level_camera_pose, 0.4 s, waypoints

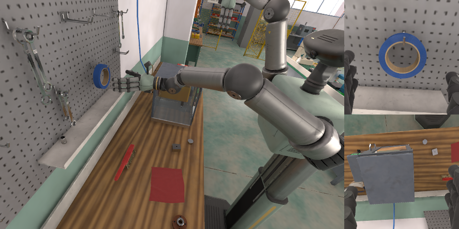R 323 127 1127, 0 100 0, -15 0 -99, 126, tips 0 -75 145, 23 74 147, 0 74 147, -23 74 147. L -173 355 703, -99 5 13, 14 2 99, 126, tips 0 76 145, 23 -74 147, 0 -74 147, -23 -74 147. Camera 935, 9 60 80, 99 -15 0
R581532532500600500485500401126t500500500i500500500m500500500r500500500 L457589426401505513514502599126t500500500i500500500m500500500r500500500

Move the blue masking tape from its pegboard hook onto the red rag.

L445591428401505513514501599125t500494502i500503501m500503501r500503501
